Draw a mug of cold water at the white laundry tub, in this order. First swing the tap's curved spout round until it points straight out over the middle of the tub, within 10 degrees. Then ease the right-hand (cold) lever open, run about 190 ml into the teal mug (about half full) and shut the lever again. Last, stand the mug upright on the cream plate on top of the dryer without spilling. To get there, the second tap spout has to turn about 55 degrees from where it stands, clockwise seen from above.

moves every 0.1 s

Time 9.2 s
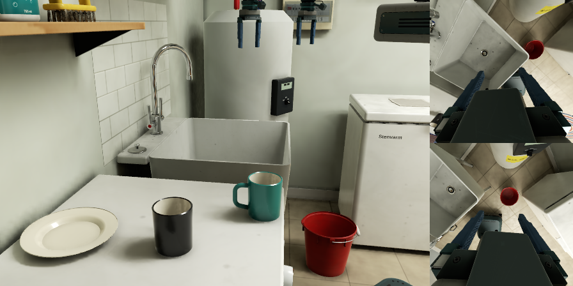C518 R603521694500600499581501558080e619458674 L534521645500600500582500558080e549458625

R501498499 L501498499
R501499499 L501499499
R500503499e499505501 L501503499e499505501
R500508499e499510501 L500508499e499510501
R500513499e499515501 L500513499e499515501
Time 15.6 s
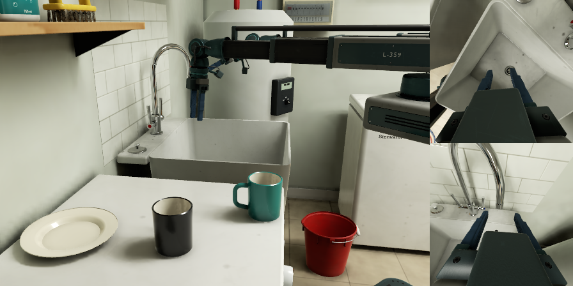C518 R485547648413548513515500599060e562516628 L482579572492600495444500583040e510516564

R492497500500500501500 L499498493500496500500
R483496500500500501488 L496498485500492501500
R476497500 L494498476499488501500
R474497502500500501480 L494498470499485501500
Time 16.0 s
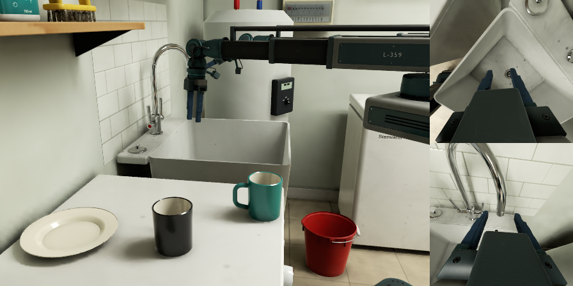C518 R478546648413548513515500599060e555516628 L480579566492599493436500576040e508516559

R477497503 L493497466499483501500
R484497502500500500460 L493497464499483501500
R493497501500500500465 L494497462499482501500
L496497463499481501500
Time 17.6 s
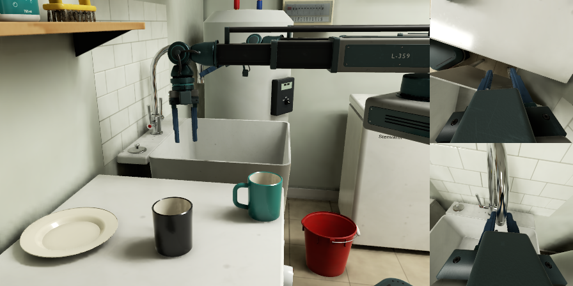C518 R484546622412547505506500600023e562516611 L479578502505598483404500473040e502516511

R504498469501496500500 L509497468499482500500
R502498471500496500500 L510497468499482499500
R500498474500496500500 L512497469499482499500
R500498478 L512497470499482500500
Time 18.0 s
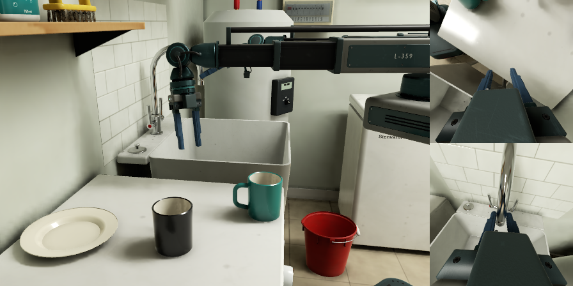C518 R484546610412547501501500600023e564516602 L483578488510598484415500447040e502516499

R500498484500497500500 L513497471498482500500
R500498489500497500522 L513497472498482499500
R500498493 L514497473499482499500
R503498497 L514498473499482499500
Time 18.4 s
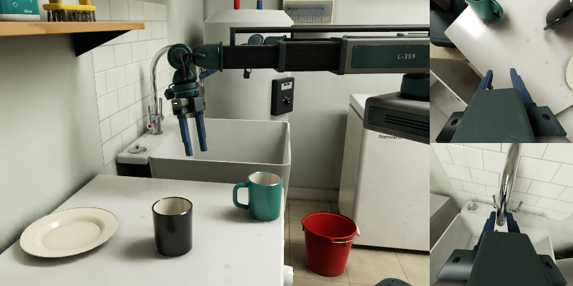C518 R484546606412547499499500600032e563516599 L489578475516598486433500426040e504516488

R512498499 L515497474499482499500
R523498501 L515497476499482499500
R534498501500497500500 L515497476499482499500
R539500503500494499500 L515498477499482499500
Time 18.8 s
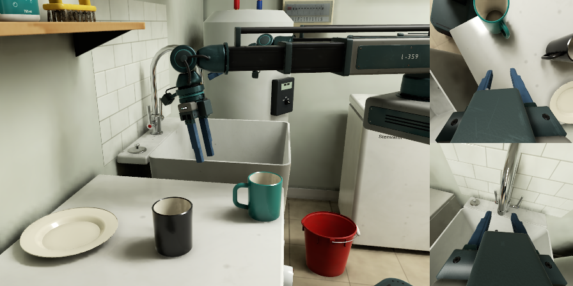C518 R495546607412548496496500600045e572516599 L495577465521597490456500410040e507516477

R530504511500490497500 L516498478500482499500
R516507518501485496500 L516497479500482499500
R501507522501483495500 L515497480499482499500
R491506522501483496491 L515497480499483499500
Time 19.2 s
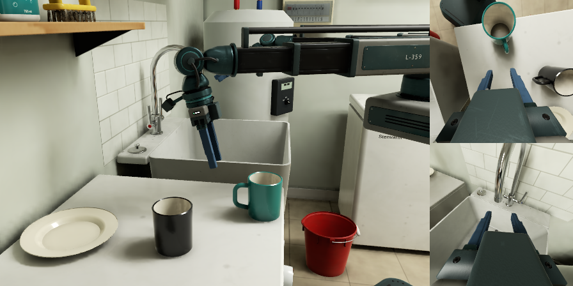C518 R499549615418553478474500597045e575516615 L502577456524597496482500402040e511516466

R481503516500484498500 L515498482500484499500
R476500508500485499500 L513498485500485499500
R478498504500489500500 L510498489500489499500
R485497502500493500500 L508498492500493500500
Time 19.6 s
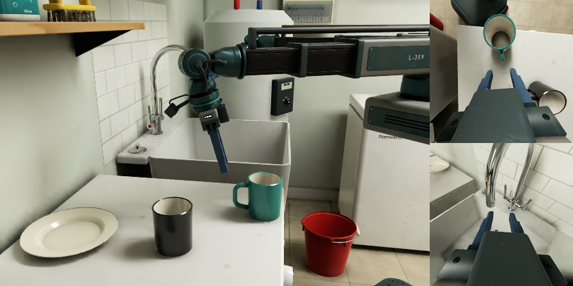C518 R490550618424554463456500590036e561516629 L506577450526597501501500400040e515516457

R494497500500496500500 L505498496500496500500
hold
R502498500
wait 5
L502498500
hold
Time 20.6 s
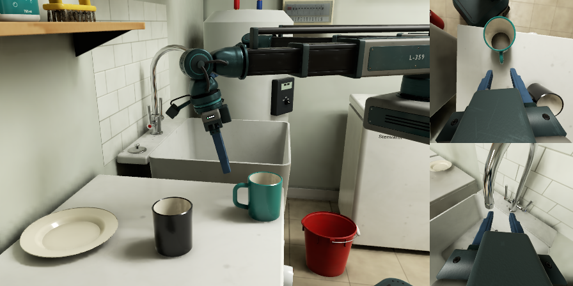C518 R489550618425554461453500588036e558516631 L507577449526597501504500400040e515516456

hold
hold
R501500500 L502501499
R501507500e500509499 L502507499e500509500
R502515500e500516499 L501515500e500516501
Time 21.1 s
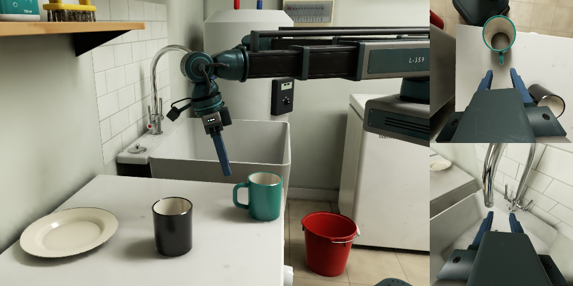C518 R488553619425554461453500588036e558518631 L507579449526597501504500400040e516518456

R502522499e499521499 L501522500e501521501
R501526499e498522498 L501527500e503522501
R501525500e498522499 L501526500e502522500
R501523500e499522500 L502525500e500522500
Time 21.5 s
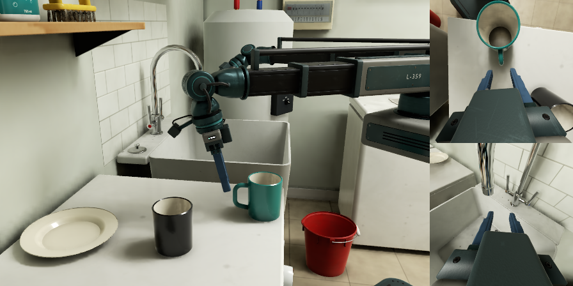C518 R488564618426555461453500588036e557527631 L507590449525597501504500400040e516527456

R502522500e500522500 L502525499e500522500
R502522500e500522499 L501525499e500522500
R501520500e500521500 L501523500e499521500
R501516500e501522500 L501519500e497522501
